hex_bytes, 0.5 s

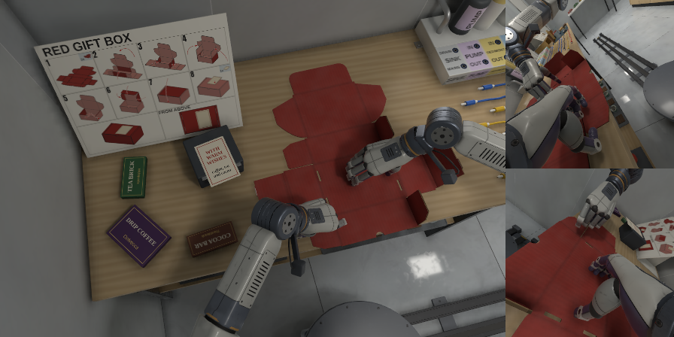R 306 905 339, -1 100 1, -97 -1 -25, 79, tips 15 -1 124, 21 94 125, 4 93 125, -13 95 121, -28 95 107. L 162 911 200, 6 100 2, -97 6 -25, 28, tips 16 -17 107, 16 -77 107, 6 -43 74, -10 -40 66, -21 -39 60. Base. Camera 921, 0 93 37, 100 0 0

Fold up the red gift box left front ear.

8008008008008008002618008008008008008007F181C7FB8008008008008008007F9795868800800800B43800800800800800800800800800800800800800800800800800800
